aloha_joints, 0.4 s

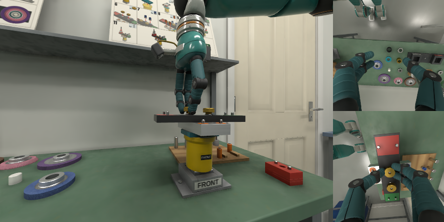R joints 136 74 -89 121 116 -85 81, 400 -150 169, 1 0 -100, 99 -13 1, 13, tips 0 -15 144, 12 15 146, -12 16 146. L joints 144 90 -82 131 129 -96 -19, 320 210 233, 0 -1 -100, 4 100 -1, 64, tips 0 41 145, 12 -40 147, -12 -40 147. Torso joints 408. Base. Head -18 0. Camera 185 -28 160, 95 -31 0, -31 -95 0
[2.511, 1.569, -1.427, 2.286, 2.247, -1.667, -0.332, 0.51, 0.000, 0.041, 0.145, 0.012, -0.040, 0.147, -0.012, -0.040, 0.147, 2.380, 1.287, -1.556, 2.118, 2.029, -1.483, 1.422, 0.11, 0.000, -0.015, 0.144, 0.012, 0.015, 0.146, -0.012, 0.016, 0.146, 0.408, 0.000, 0.000, 0.000, -0.315, 0.001]

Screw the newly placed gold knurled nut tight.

[2.513, 1.569, -1.426, 2.286, 2.248, -1.668, -0.331, 0.51, 0.000, 0.041, 0.145, 0.012, -0.039, 0.147, -0.012, -0.039, 0.147, 2.474, 1.276, -1.675, 2.111, 2.056, -1.430, 2.290, 0.00, 0.000, 0.011, 0.130, 0.012, -0.005, 0.137, -0.012, -0.007, 0.135, 0.408, 0.000, 0.000, 0.000, -0.313, 0.001]
